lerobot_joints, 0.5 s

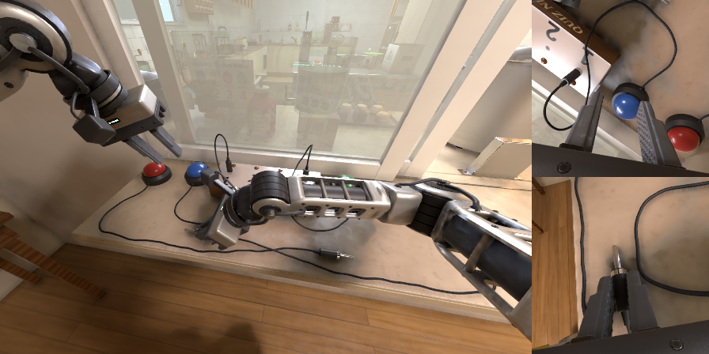R joints 66 20 -82 114 -122 54 16, 363 124 18, 16 70 -70, 98 -22 0, 15. L joints 89 55 -63 114 -88 92 -113, 444 183 175, 30 -25 -92, -9 95 -29, 34. Torso joints 389. Base. Head -3 40. Camera 125 -5 372, 76 -4 -64, -5 -100 0
{"right_j1.pos": 66.0, "right_j2.pos": 20.4, "right_j3.pos": -81.8, "right_j4.pos": 113.6, "right_j5.pos": -122.2, "right_j6.pos": 53.7, "right_j7.pos": 15.7, "right_grip.pos": 13, "left_j1.pos": 88.7, "left_j2.pos": 54.7, "left_j3.pos": -63.2, "left_j4.pos": 113.5, "left_j5.pos": -87.9, "left_j6.pos": 92.0, "left_j7.pos": -113.5, "left_grip.pos": 31, "t1.pos": 389.2, "forward.pos": 0.0, "left.pos": 0.0, "turn_left.pos": 0.0, "pan.pos": -3.1, "tilt.pos": 40.0}

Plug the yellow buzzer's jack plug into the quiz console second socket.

{"right_j1.pos": 74.1, "right_j2.pos": 20.1, "right_j3.pos": -81.2, "right_j4.pos": 113.4, "right_j5.pos": -113.5, "right_j6.pos": 58.7, "right_j7.pos": 5.4, "right_grip.pos": 0, "left_j1.pos": 88.7, "left_j2.pos": 54.7, "left_j3.pos": -63.2, "left_j4.pos": 113.6, "left_j5.pos": -87.9, "left_j6.pos": 92.0, "left_j7.pos": -113.5, "left_grip.pos": 31, "t1.pos": 389.3, "forward.pos": 0.0, "left.pos": 0.0, "turn_left.pos": 0.0, "pan.pos": -3.0, "tilt.pos": 40.0}
